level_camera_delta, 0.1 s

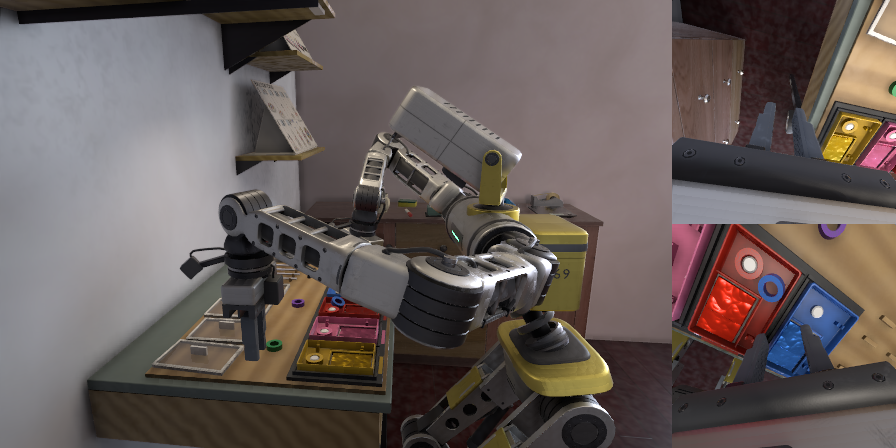R 40 395 1034, -15 99 6, -60 -13 79, 40. L -129 337 599, 0 100 0, 15 0 99, 22. Base. Camera 479, 0 24 97, 100 2 0

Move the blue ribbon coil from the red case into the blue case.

R487501488507475505500 L500500500 B500500500
